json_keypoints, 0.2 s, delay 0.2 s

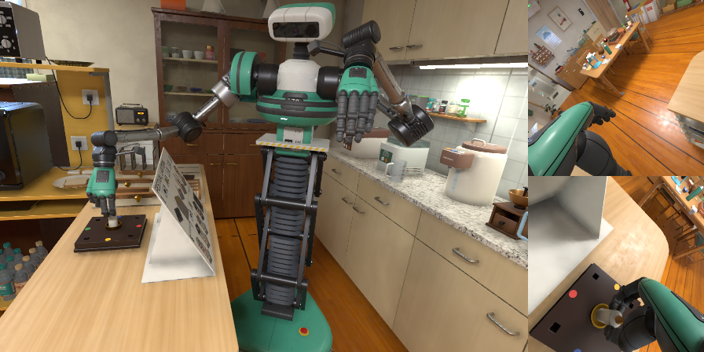R 446 -509 940, -26 -19 -95, 83 45 -32, 22, tips 15 28 124, 23 66 125, 6 65 125, -10 43 56, -22 42 51. L 535 167 1268, 0 0 -100, -100 0 0, 96, tips 15 12 123, 21 -106 124, 4 -106 125, -13 -107 122, -28 -104 102. Base. Camera 1182 142 1367, -93 -20 -32, -23 97 6
{"right": {"points": [477.1, -486.8, 1054.1, 428.9, -518.9, 946.9, 463.8, -499.8, 933.7], "thumb": [14.9, 28.3, 124.2], "index": [23.5, 65.5, 125.2], "middle": [5.7, 65.0, 125.4], "ring": [-10.1, 42.7, 56.2], "little": [-21.8, 41.7, 51.2]}, "left": {"points": [535.1, 167.4, 1387.9, 476.8, 167.3, 1268.0, 592.8, 167.3, 1267.8], "thumb": [15.0, 12.0, 123.1], "index": [21.1, -105.6, 124.2], "middle": [4.0, -106.2, 125.3], "ring": [-12.6, -106.9, 121.5], "little": [-28.2, -104.4, 102.2]}, "base": [0.0, 0.0, 0.000]}

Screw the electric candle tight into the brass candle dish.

{"right": {"points": [482.4, -496.3, 1054.7, 434.7, -512.1, 945.0, 459.6, -506.6, 936.6], "thumb": [15.7, 39.5, 121.2], "index": [23.5, 61.5, 124.2], "middle": [5.8, 60.0, 123.5], "ring": [-10.2, 43.3, 56.0], "little": [-21.5, 41.7, 51.2]}, "left": {"points": [535.2, 167.3, 1387.9, 477.0, 167.2, 1268.0, 593.0, 167.2, 1267.8]}}
